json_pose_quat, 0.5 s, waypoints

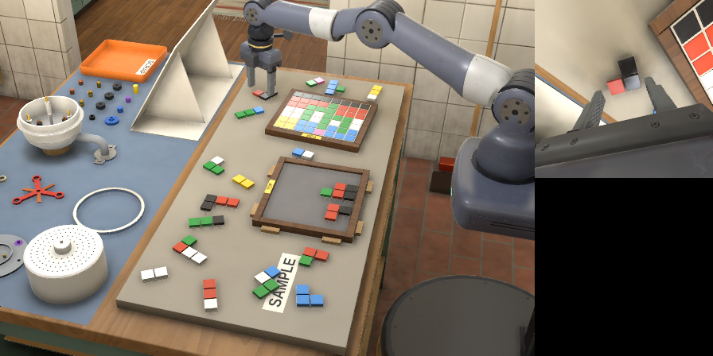R 714 -210 57, 0 1 -100, -88 48 1, 63. Base. Camera 261 1429 1035, 20 -77 -61, -97 -26 0
{"arm": {"position": [0.714, -0.210, 0.057], "rotation": [0.000, -0.512, 0.859, 0.004], "gripper": 0.063}, "base": [0.000, 0.000, 0.000]}

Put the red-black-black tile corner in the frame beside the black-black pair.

{"arm": {"position": [0.712, -0.210, 0.043]}}
